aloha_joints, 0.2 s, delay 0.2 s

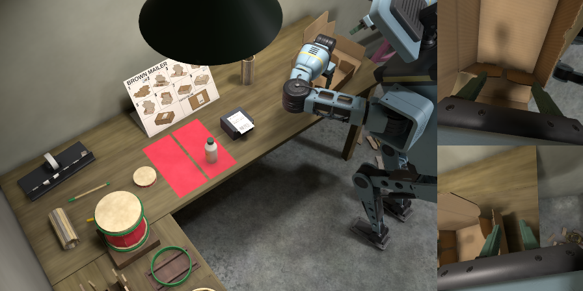R joints 113 65 -76 131 61 -70 71, 521 -236 144, 55 19 -81, 2 -98 -22, 36. L joints 123 28 -91 107 87 -88 -10, 484 84 85, 0 -1 -100, -100 -2 0, 88. Torso joints 259. Base. Camera -199 1354 1531, 42 -41 -81, -73 -69 -3
[2.151, 0.487, -1.591, 1.864, 1.521, -1.534, -0.170, 0.80, 1.974, 1.138, -1.335, 2.287, 1.066, -1.229, 1.246, 0.33, 0.259, 0.000, 0.000, 0.000]

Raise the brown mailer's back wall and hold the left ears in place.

[2.144, 0.486, -1.599, 1.863, 1.509, -1.526, -0.168, 0.80, 1.933, 1.130, -1.349, 2.278, 1.013, -1.195, 1.258, 0.33, 0.259, 0.000, 0.000, 0.000]
